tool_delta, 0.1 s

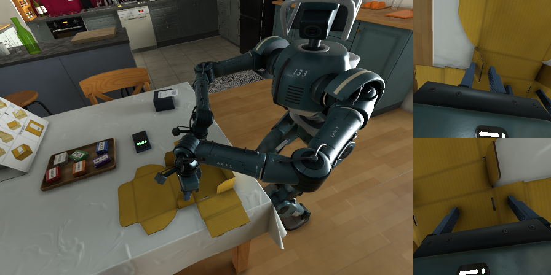R -128 615 563, -37 92 -14, -36 0 93, 110. L -127 582 392, -19 98 1, -35 -7 93, 30. Base. Camera 1392, -6 66 75, 100 9 0

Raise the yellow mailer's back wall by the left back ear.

R493498513501498499499 L501500502500500500500 B500500500
